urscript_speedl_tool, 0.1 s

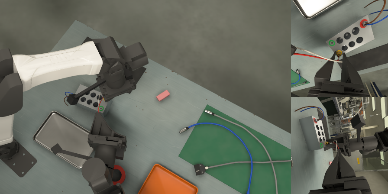R -140 839 255, 12 11 99, 1 -99 11, 0. L -127 898 337, 1 100 1, -39 0 92, 22. Camera 962, 0 94 35, 100 0 0

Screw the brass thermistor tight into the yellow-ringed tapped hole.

speedl(in_tool([0.000, 0.000, 0.000, 0.00, 0.00, 0.00]), a=5) # right
rq_move(255) # right
speedl(in_tool([0.000, -0.007, 0.000, 0.00, 0.00, -0.21]), a=5) # left
rq_move(180) # left
